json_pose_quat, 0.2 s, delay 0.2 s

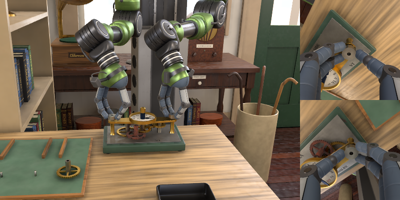R 399 -353 96, -1 -1 -100, -74 -67 1, 16, tips 0 -17 145, 12 18 146, -12 15 146. L 443 -176 96, -1 -1 -100, 93 37 -1, 16, tips 0 17 145, 12 -16 147, -12 -16 147. Base. Camera 1266 -558 441, -89 33 -32, 34 94 2
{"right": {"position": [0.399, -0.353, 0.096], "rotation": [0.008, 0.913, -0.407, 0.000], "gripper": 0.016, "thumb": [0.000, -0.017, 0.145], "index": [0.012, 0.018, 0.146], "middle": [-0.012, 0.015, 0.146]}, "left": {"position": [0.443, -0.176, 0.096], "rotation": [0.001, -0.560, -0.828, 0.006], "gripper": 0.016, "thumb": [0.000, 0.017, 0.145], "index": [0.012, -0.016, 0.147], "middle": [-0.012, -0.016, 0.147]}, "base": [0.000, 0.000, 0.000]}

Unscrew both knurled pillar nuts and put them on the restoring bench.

{"right": {"position": [0.401, -0.352, 0.097], "rotation": [0.001, 0.997, -0.076, 0.003], "gripper": 0.017, "index": [0.012, 0.019, 0.147], "middle": [-0.012, 0.017, 0.146]}, "left": {"position": [0.443, -0.174, 0.097], "rotation": [0.000, -0.255, -0.967, 0.002], "gripper": 0.017, "thumb": [0.000, 0.018, 0.145], "index": [0.012, -0.017, 0.147], "middle": [-0.012, -0.017, 0.147]}}
